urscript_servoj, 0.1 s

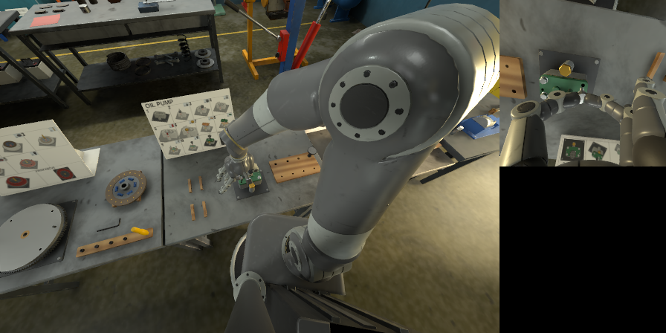R joints -22 11 23 135 -19 41 -79, 328 250 120, 0 -1 -100, -49 87 -1, 5, tips 0 -16 158, 30 102 174, 0 12 160, -30 94 176. Torso joints 759. Base. Head 8 60. Camera 6 167 791, 50 7 -87, 14 -99 0
servoj([-0.3800, 0.2004, 0.3965, 2.3493, -0.3258, 0.7135, -1.3790])
rq_move(246)
set_thumb([0.000, -0.016, 0.158])
set_index([0.030, 0.102, 0.174])
set_middle([0.000, 0.012, 0.160])
set_ring([-0.030, 0.094, 0.176])
set_torso([0.759])
set_base([0.000, 0.000, 0.0000])
set_head([0.1393, 1.0466])

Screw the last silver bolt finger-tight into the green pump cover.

servoj([-0.3842, 0.2185, 0.3969, 2.3520, -0.3253, 0.6863, -1.3698])
rq_move(255)
set_thumb([0.000, -0.012, 0.155])
set_index([0.030, 0.109, 0.170])
set_middle([0.000, 0.005, 0.156])
set_head([0.1391, 1.0450])
